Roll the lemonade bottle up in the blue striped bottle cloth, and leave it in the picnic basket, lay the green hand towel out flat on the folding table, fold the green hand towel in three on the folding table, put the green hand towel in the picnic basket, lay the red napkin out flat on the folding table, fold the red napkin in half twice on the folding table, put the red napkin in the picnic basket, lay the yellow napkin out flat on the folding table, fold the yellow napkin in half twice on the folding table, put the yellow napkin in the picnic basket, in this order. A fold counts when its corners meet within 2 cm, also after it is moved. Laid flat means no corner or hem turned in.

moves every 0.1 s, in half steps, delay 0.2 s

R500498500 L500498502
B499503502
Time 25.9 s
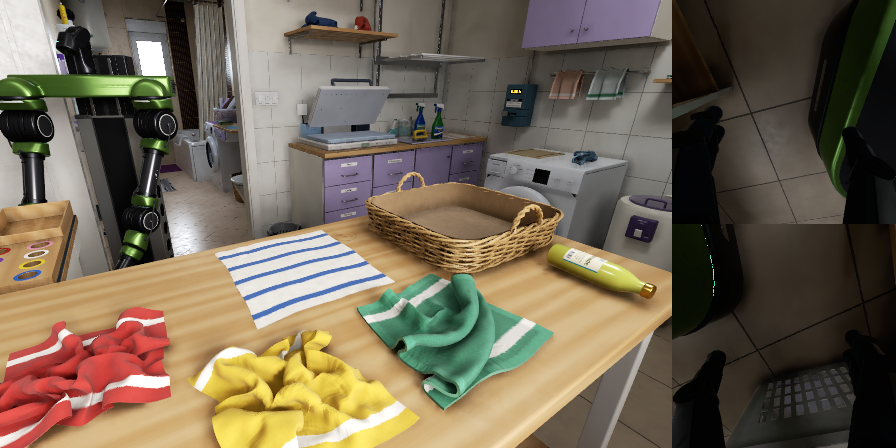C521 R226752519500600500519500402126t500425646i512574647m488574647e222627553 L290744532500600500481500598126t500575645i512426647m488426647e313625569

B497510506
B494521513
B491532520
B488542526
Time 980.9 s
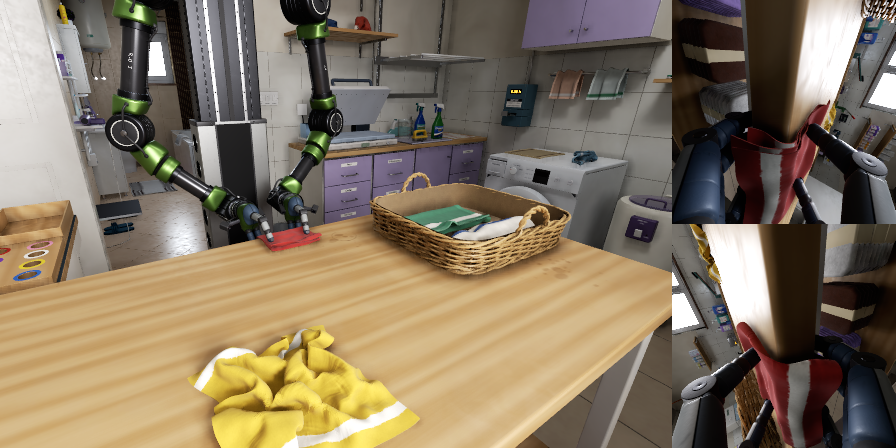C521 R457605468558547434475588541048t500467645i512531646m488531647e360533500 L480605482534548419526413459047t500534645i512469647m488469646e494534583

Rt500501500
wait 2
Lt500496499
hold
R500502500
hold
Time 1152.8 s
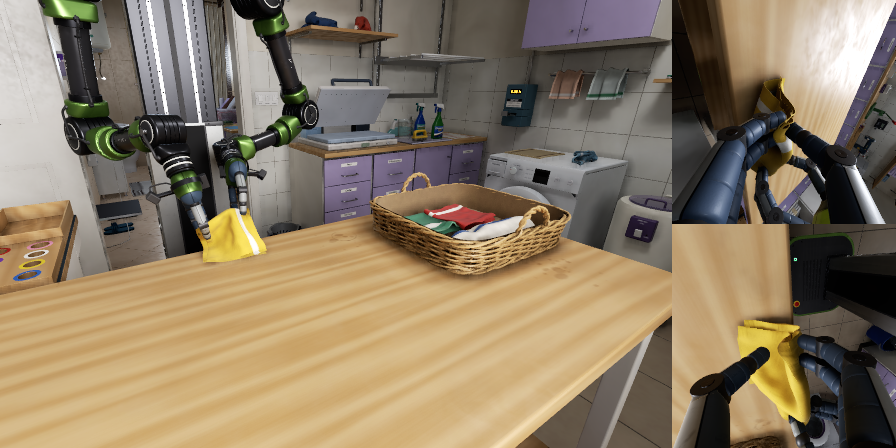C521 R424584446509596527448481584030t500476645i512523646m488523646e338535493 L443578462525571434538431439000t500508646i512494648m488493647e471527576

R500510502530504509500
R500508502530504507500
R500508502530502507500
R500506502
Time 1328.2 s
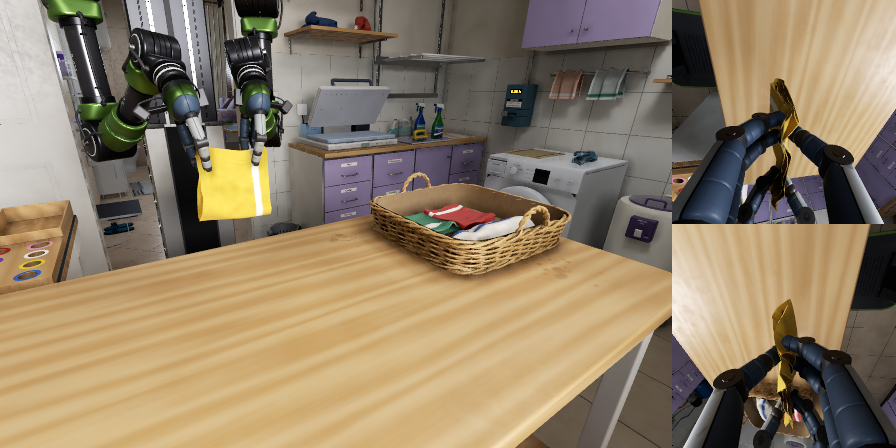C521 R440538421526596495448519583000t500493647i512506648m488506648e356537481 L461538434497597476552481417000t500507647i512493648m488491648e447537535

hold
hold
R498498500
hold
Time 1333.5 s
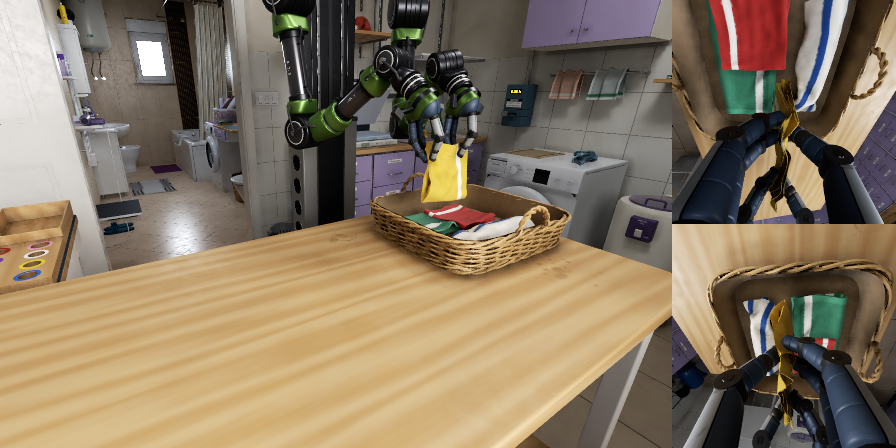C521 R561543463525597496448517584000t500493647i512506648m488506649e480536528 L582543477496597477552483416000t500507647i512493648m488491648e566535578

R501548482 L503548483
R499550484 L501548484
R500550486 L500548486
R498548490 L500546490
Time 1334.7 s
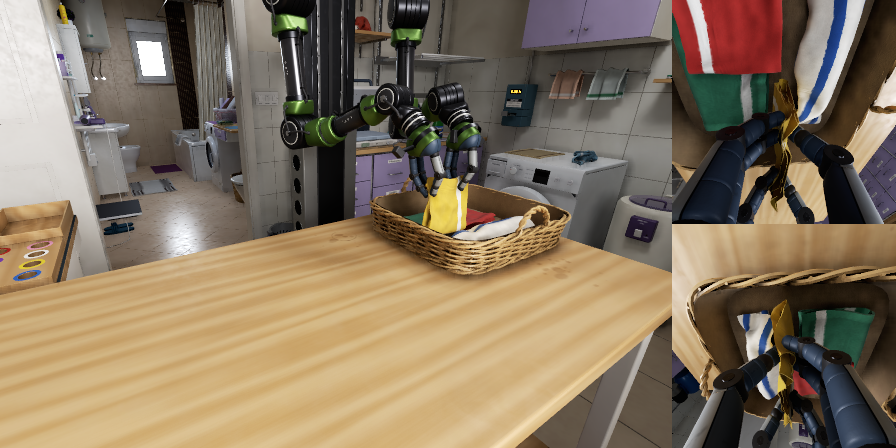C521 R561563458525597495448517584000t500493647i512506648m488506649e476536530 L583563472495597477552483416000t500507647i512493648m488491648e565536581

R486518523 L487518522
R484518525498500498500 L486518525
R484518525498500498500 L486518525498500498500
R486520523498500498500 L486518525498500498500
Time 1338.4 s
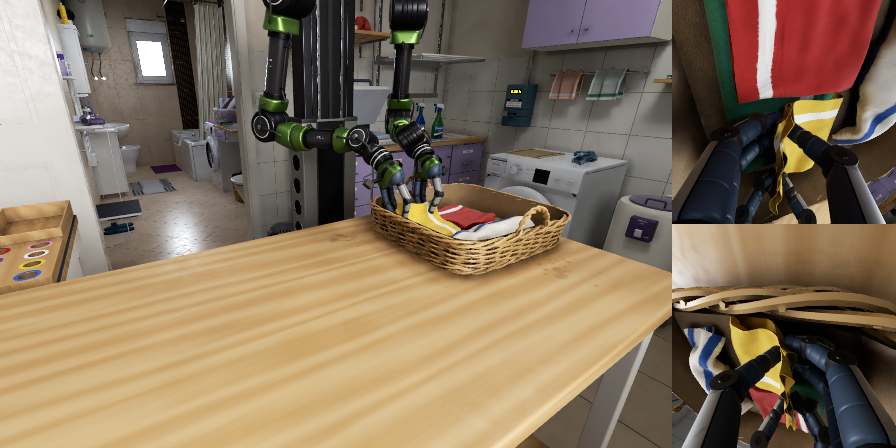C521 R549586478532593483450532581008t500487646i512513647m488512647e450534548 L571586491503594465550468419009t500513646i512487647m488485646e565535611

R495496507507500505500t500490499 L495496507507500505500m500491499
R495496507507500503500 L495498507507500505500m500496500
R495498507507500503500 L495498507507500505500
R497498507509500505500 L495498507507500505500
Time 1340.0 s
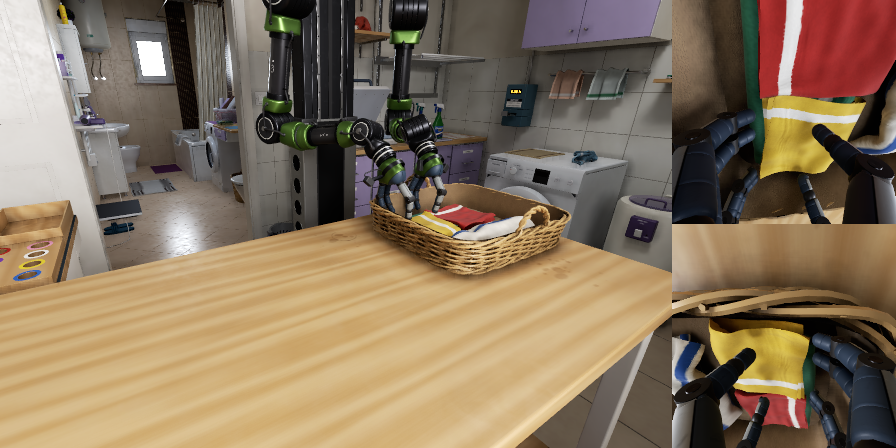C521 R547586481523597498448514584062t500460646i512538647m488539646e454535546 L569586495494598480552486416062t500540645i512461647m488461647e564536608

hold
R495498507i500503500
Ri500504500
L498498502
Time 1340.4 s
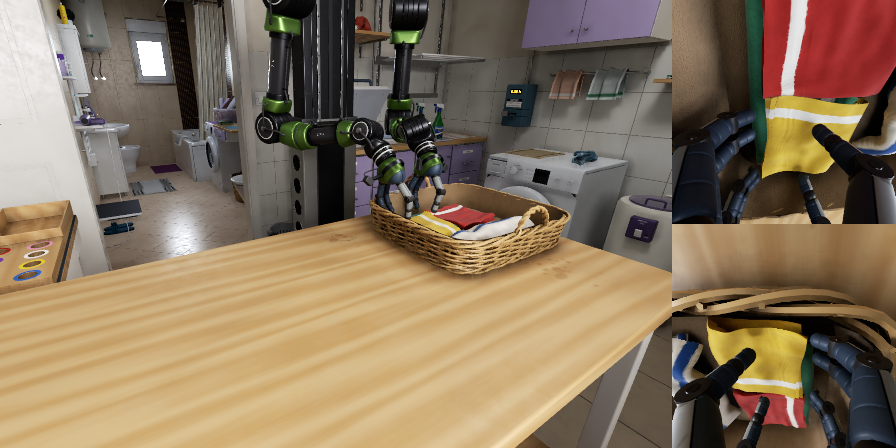C521 R547586482523597498448514584061t500460646i512537647m488539646e453535547 L568586496494598480552486416062t500540645i512461647m488461647e564536608

hold
Ri500503500
hold
Ri500501500
Ri500499500
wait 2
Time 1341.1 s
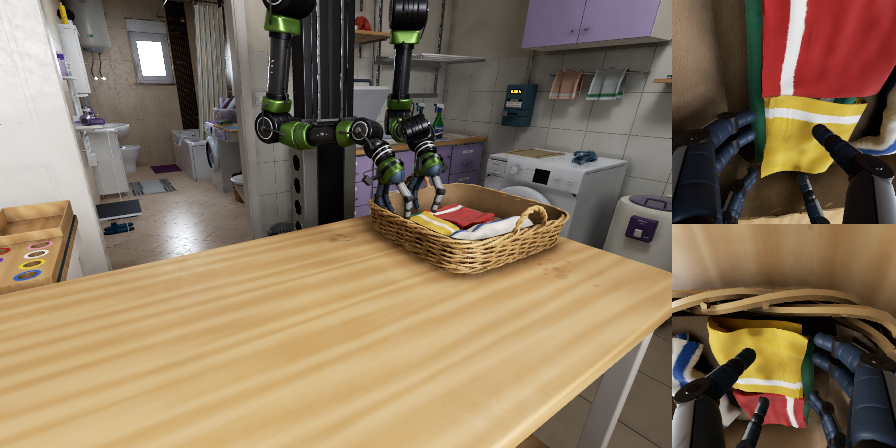C521 R546585483523597498448514584063t500460646i512541647m488539646e453535547 L568585496494598480552486416062t500540645i512461647m488461647e564536608

Ri500499500
hold
L498498502
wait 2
R498494502 L498494500
R498488502 L498488500
R498480502 L498480500
R500476502 L500474502
R500470500502500500500 L500468500502500500500
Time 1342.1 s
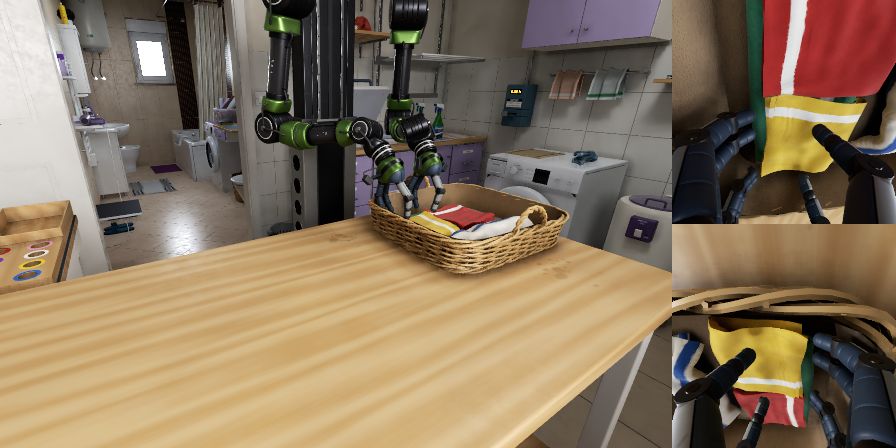C521 R546585483523597498448514584062t500460646i512540647m488539646e453535547 L568585496494598480552486416062t500540645i512461647m488461647e564536608

R502464500504500501500 L502464500504500501500
R503458495507500503500 L501458496507500503500
R505452493507500505500 L505454493507500505500
R507446491507500505500 L507448491507500505500
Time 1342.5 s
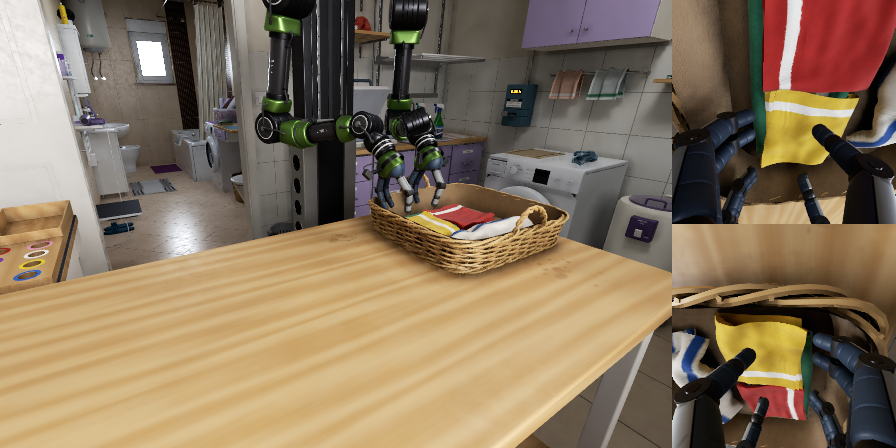C521 R546581483523597499448513584062t500460646i512540647m488539646e453535547 L568580496494598481552487416062t500540645i512461647m488461647e564536607

R508444488507500505500 L508444488507500503500
R508444487 L508444488507500503500
R510444486507500503500 L508444487507500503500
R510444484507500503500 L510444484507500505500
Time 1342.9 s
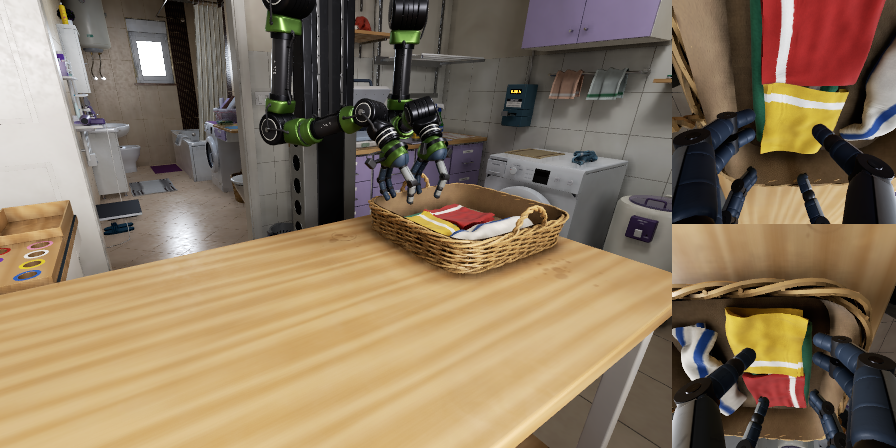C521 R547573481521598503448509585062t500460646i512540647m488539646e458536544 L569573494491598484552491415062t500540645i512461647m488461647e564536603

R511442482507500505500 L511442480
R513442478 L514442477505500503500
R514444477505500503500 L514444477507500503500
R511458482 L512458484
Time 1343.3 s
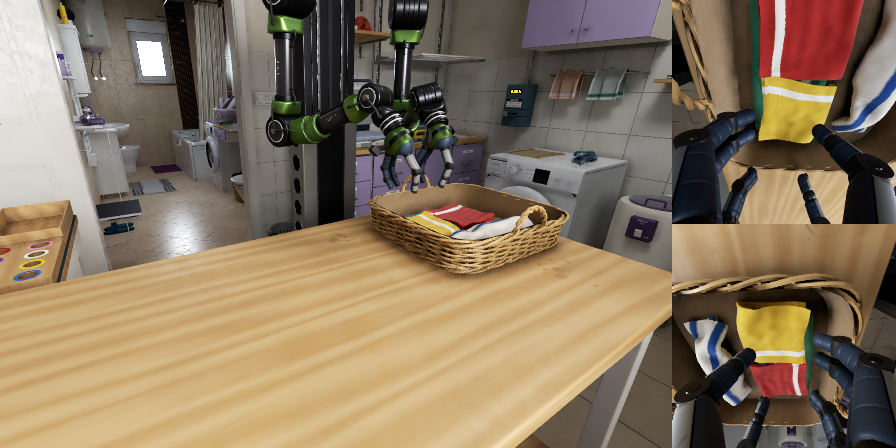C521 R549564479519598506448505585062t500460646i512540647m488539646e464537540 L570564492489599488553495415062t500540645i512461647m488461647e564537596

R507476491502500502500
hold
hold
hold
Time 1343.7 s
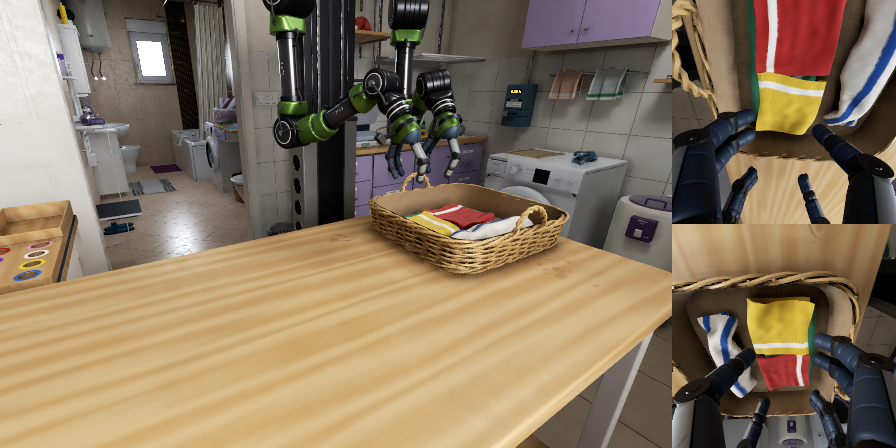C521 R551557475517598508448502585062t500460646i512540647m488539646e470537535 L573557489488599490553498415062t500540645i512461647m488461647e564537588

hold
R498488502t500496500i500504500m500504500 L500488502t500504500i500496500m500496500
R496476501t500487500i500512500m500513500 L503478504t500513500i500488500m500488500
R492466501t500479500i500520500m500521500 L503468506t500521500i500480500m500480500
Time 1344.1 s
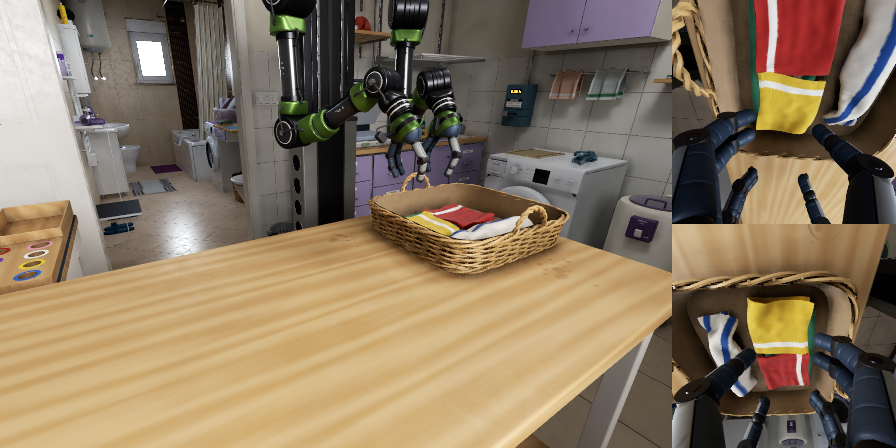C521 R551557475517598508448502585062t500460646i512540647m488539646e470537535 L572557489488599490553498415062t500540645i512461647m488461647e564537588

R490464502t500478500i500525500m500525500 L504464510t500522500i500477500m500475500
R490464504t500477500i500521500m500523500 L502464512t500523500i500476500m500476500
R490466504t500485500 L502464512t500515500i500484499
R490466504t500491499i500508499m500508499 L502466512t500509499i500491499
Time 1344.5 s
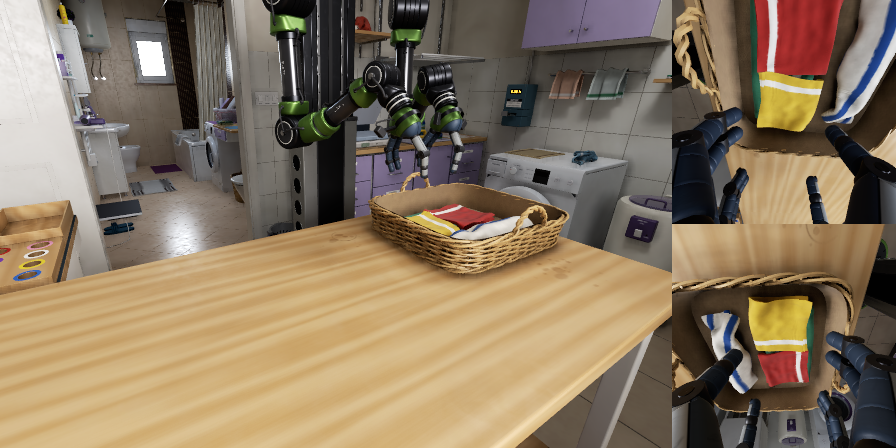C521 R550553475517598508448502585100t500441646i512558647m488558647e471537534 L573553489488599490553498415099t500559646i512443647m488442647e564537587

R488466502m500502500 L504466512
R486468502m500501500 L504468513
R487468504t500499500 L504470513t500501500
R485470505 L503470516
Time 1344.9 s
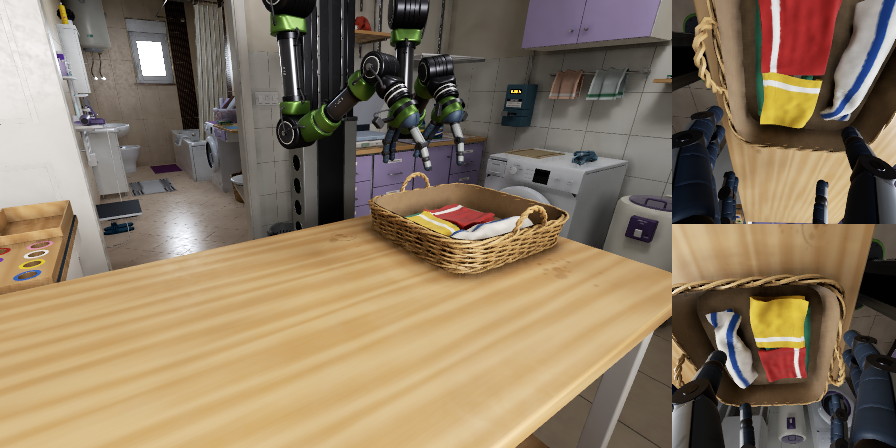C521 R549548475517598508448502585126t500426645i512573647m488574646e472537533 L574547491488599490553498415126t500574645i512426647m488426647e564536585

R485470507 L503470518
R481472507 L503470520498500500500
R481472507 L504472522
R479472508498500500500 L504474524
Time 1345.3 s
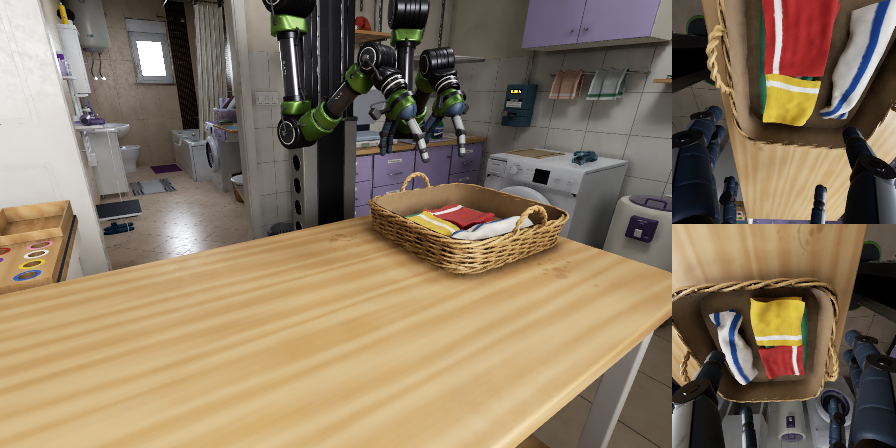C521 R547543476517598508448502585126t500425645i512573646m488574647e473537533 L574543493488599490553498415126t500575645i512426646m488426647e565536584

R479472508 L504474524500500498500
R477474508 L504474524
R477476508500500498500 L504476524
R479478506 L504478524
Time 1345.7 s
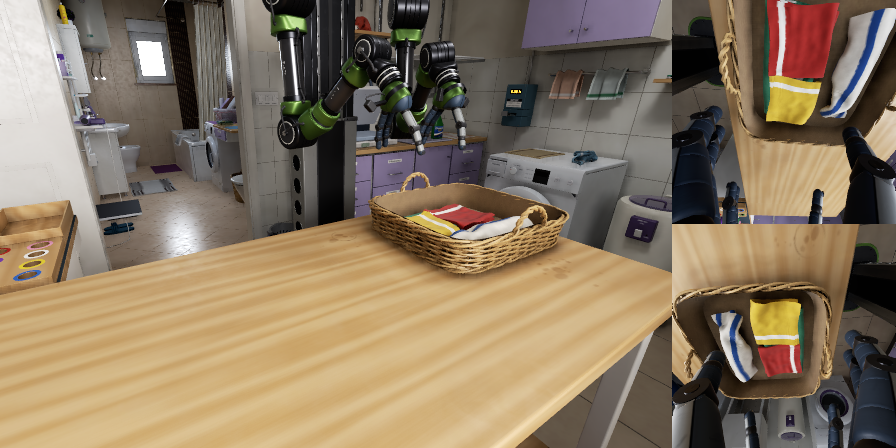C521 R544539477517598508448503585126t500425645i512573646m488574647e473537533 L575539496488599489553497415126t500575645i512426646m488426647e565536585

R479480506 L504478522498500500500
R479480506498500500500 L504480522
R481482505 L503482520498500498500
R481482505 L505484519
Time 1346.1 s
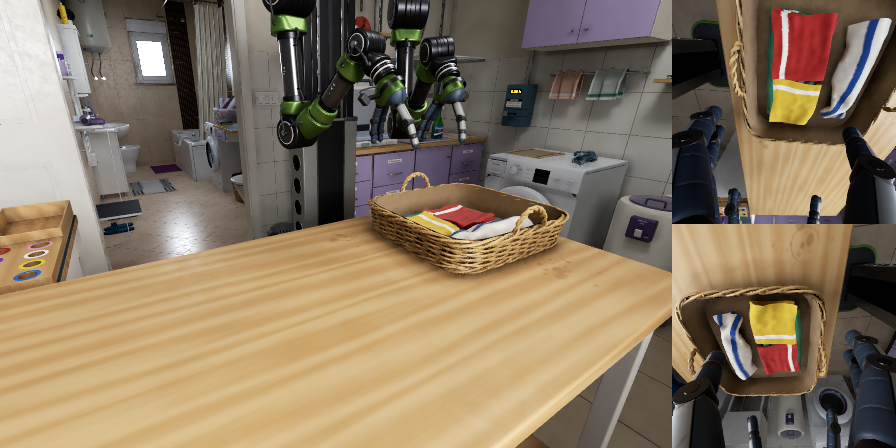C521 R540535477518598507448503585126t500425645i512573646m488574647e473537533 L576535499488599489553497415126t500575645i512426646m488426647e565536585

R481484505498500498500 L505484519498500498500
R481484505 L505486519
R483488505 L505486519
R487490504
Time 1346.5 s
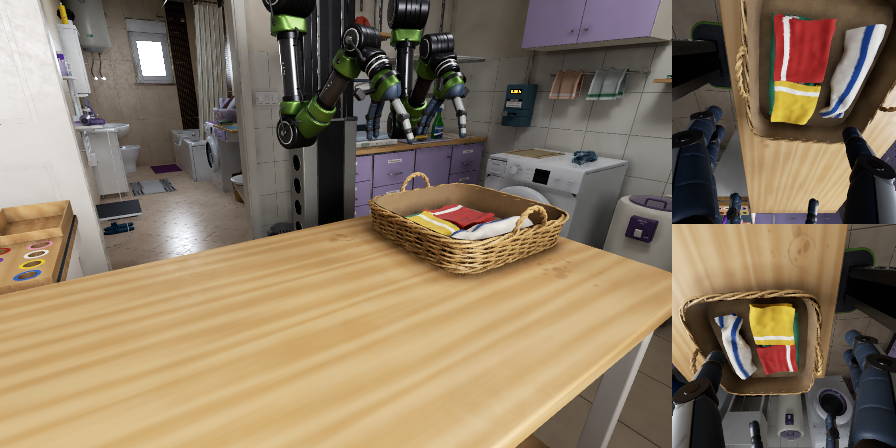C521 R537532478518598506448504585126t500425645i512573646m488574647e472537533 L577532502489599488553496415126t500575645i512426646m488426647e565537587

hold
hold
hold
hold
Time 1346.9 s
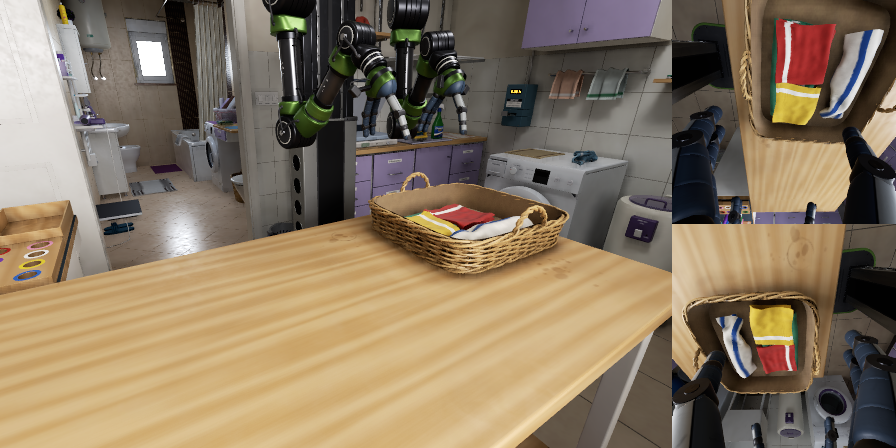C521 R535531478519598506448505585126t500425645i512573646m488574647e471537534 L577531504489599488553495415126t500575645i512426646m488426647e565537587

hold
hold
hold
hold
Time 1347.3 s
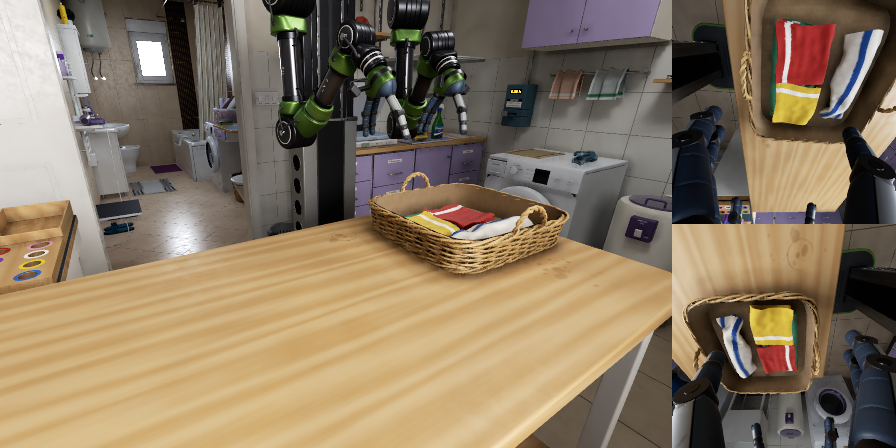C521 R535531478519598506448505585126t500425645i512573646m488574647e472537534 L578531504489599488553495415126t500575645i512426646m488426647e565537587

hold
hold
hold
hold
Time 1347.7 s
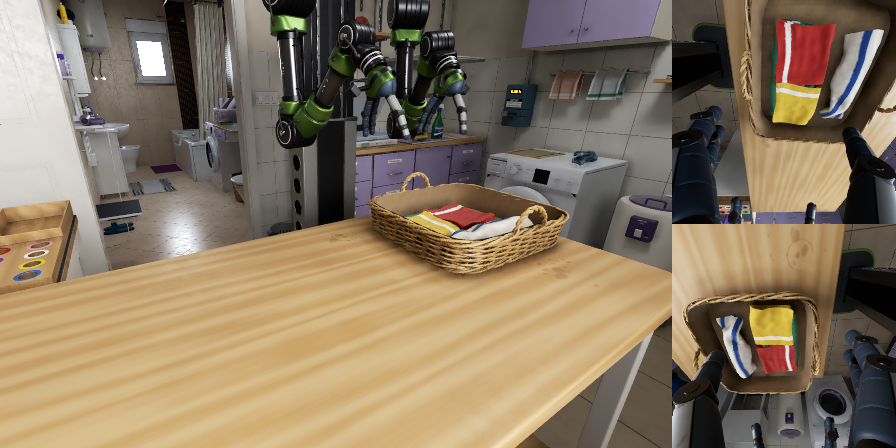C521 R535531478519598506448505585126t500425645i512573646m488574647e472537534 L577531504489599488553495415126t500575645i512426646m488426647e565537587

done
